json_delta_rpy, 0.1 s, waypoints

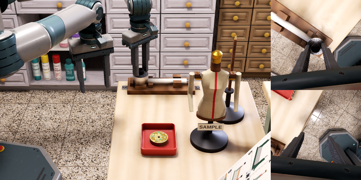R 554 -128 146, 0 0 -100, -84 -54 0, 70. L 656 100 82, 0 0 -100, -59 -81 0, 35. Camera 958 -1268 924, -19 81 -55, 98 22 -2

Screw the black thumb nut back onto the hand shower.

{"right": {"position": {"x": -0.2, "y": -0.5, "z": 0.0}, "rotation": {"roll": -0.1, "pitch": -0.1, "yaw": -0.2}}, "left": {"position": {"x": -0.1, "y": 0.5, "z": 0.7}, "rotation": {"roll": 0.1, "pitch": 0.0, "yaw": 0.5}, "grip": 0.26}}
